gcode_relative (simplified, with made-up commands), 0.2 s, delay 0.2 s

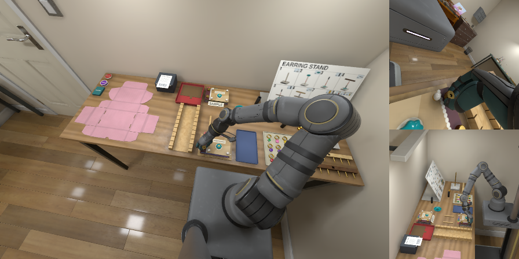R 294 169 43, -1 0 -100, -55 84 1, 14, tips 12 24 104, 17 52 105, 3 50 105. Base. Head 9 60. Camera 6 170 709, 50 8 -86, 16 -99 0

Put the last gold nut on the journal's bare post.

G91 G1 X0.6 Y-0.7 Z0.0 A-0.1 B0.0 C-0.6 S0.0
